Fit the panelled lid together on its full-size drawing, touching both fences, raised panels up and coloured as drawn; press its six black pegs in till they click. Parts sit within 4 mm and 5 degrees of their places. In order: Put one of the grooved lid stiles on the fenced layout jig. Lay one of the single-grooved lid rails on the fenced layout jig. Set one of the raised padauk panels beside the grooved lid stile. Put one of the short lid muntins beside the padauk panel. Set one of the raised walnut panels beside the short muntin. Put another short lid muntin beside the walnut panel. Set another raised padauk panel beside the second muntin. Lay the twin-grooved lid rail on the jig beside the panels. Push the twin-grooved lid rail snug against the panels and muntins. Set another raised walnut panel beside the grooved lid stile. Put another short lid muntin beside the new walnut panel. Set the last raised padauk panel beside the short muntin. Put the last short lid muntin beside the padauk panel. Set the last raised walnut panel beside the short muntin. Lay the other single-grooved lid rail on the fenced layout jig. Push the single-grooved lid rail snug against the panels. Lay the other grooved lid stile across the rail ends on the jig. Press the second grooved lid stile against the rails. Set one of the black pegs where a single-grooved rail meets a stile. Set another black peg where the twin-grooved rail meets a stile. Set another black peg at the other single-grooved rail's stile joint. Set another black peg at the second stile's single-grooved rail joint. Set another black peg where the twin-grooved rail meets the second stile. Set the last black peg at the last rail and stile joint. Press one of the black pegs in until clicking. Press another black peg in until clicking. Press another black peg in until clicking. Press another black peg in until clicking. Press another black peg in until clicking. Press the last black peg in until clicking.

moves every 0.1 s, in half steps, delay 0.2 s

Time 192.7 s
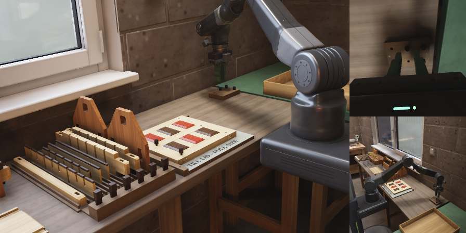C520 R538623689500600500571500571025e553519609

R498536498
R498544498
R498538496
R500522496
hold
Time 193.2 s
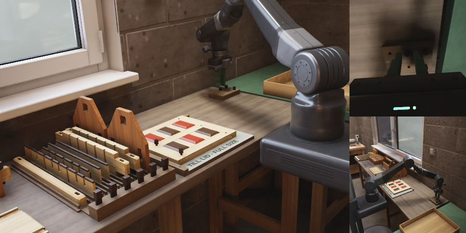C520 R538631689500600500571500571025e552523611

hold
R500498498500500500475
hold
hold
hold
hold
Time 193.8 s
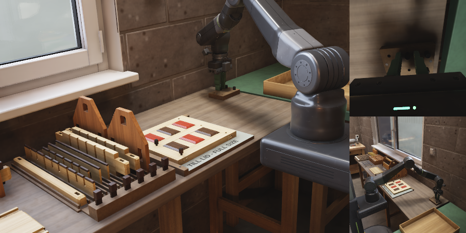C520 R538633689500600500571500571025e552525611

hold
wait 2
R500468498
R500436494
R489424475
R475432451
